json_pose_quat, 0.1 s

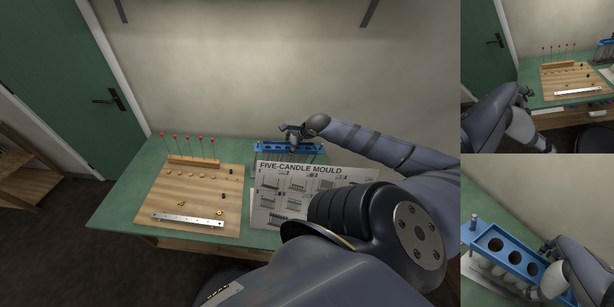R 374 -553 199, -2 1 -100, 80 -60 -2, 43, tips 15 8 124, 15 87 126, 6 44 66, -10 42 58, -21 40 53. L 401 341 332, -25 -43 -87, -87 50 0, 72, tips 15 12 123, 16 -105 124, 6 -43 74, -10 -40 66, -22 -39 60. Base. Head -35 47. Camera 115 -46 690, 56 -39 -73, -57 -82 0
{"right": {"position": [0.374, -0.553, 0.199], "rotation": [0.009, -0.895, -0.447, 0.005], "gripper": 0.043, "thumb": [0.015, 0.008, 0.124], "index": [0.015, 0.087, 0.126], "middle": [0.006, 0.044, 0.066], "ring": [-0.010, 0.042, 0.058], "little": [-0.021, 0.040, 0.053]}, "left": {"position": [0.401, 0.341, 0.332], "rotation": [0.222, 0.484, -0.836, 0.128], "gripper": 0.072, "thumb": [0.015, 0.012, 0.123], "index": [0.016, -0.105, 0.124], "middle": [0.006, -0.043, 0.074], "ring": [-0.010, -0.040, 0.066], "little": [-0.022, -0.039, 0.060]}, "base": [0.000, 0.000, 0.000], "head": [-0.609, 0.820]}

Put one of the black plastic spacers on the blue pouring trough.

{"right": {"position": [0.374, -0.553, 0.204], "gripper": 0.042, "index": [0.015, 0.085, 0.126], "middle": [0.006, 0.044, 0.072], "ring": [-0.010, 0.041, 0.062], "little": [-0.021, 0.039, 0.058]}, "left": {"position": [0.400, 0.341, 0.333], "index": [0.016, -0.106, 0.124]}}
